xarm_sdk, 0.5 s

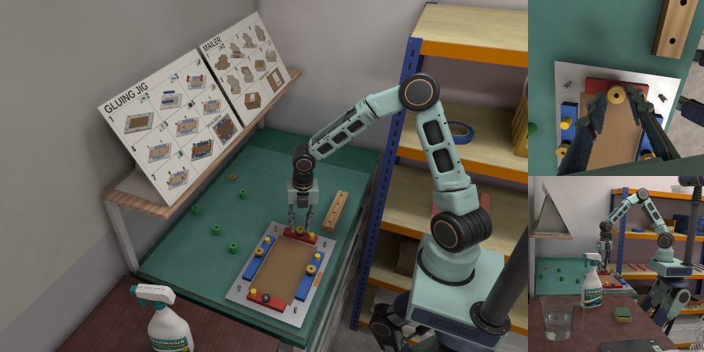R 472 -38 86, 1 -1 -100, -92 -39 0, 35. Base. Camera 186 829 1010, 34 -71 -62, -91 -41 -3
arm.set_servo_cartesian([472.1, -38.4, 85.5, -179.7, -0.6, -67.2])
arm.set_gripper_position(217)
base.move(0.0, 0.0, 0.0)

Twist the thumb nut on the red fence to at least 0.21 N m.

arm.set_servo_cartesian([472.4, -38.3, 81.8, -180.2, -0.3, -19.2])
base.move(-0.1, 0.2, 0.0)
